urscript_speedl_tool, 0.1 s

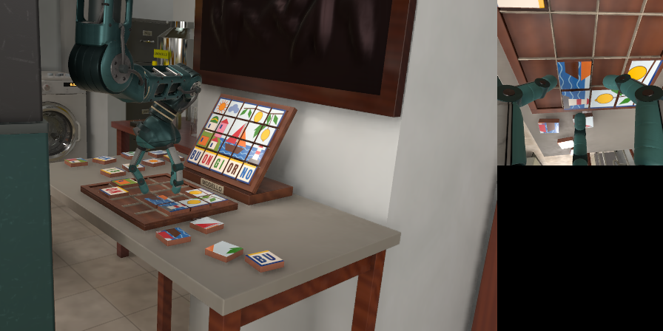R -173 333 1092, 15 99 -6, 97 -14 22, 73, tips 0 -45 153, 39 23 153, -38 22 153. Base. Camera 1195, 2 24 97, 100 -6 0

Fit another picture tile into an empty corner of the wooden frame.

speedl(in_tool([-0.117, 0.128, -0.001, -0.45, 0.37, -0.11]), a=5)
rq_move(126)
set_thumb([0.000, 0.000, 0.000])
set_index([0.000, 0.000, 0.000])
set_middle([0.000, 0.000, 0.000])
set_base([0.000, 0.000, 0.00])
